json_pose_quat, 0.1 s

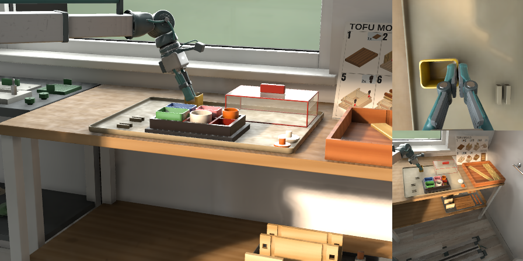R 711 -566 52, 0 -42 -91, -100 -1 0, 2. Base. Camera -1052 -1285 467, 90 36 -27, 37 -93 0
{"arm": {"position": [0.711, -0.566, 0.052], "rotation": [0.153, 0.693, -0.688, 0.151], "gripper": 0.002}, "base": [0.000, 0.000, 0.000]}

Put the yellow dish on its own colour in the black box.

{"arm": {"position": [0.699, -0.574, 0.072], "gripper": 0.000}}
